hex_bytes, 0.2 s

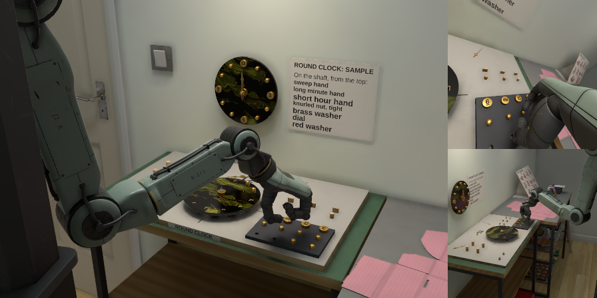R 137 606 1010, 0 100 0, 96 0 27, 7, tips 22 37 128, 24 75 131, 8 52 89, -14 48 80. Base. Camera 1517, -1 38 93, 100 2 0

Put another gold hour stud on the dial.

6A381280B800800800EF1800800800800800800800800800800800800800800800
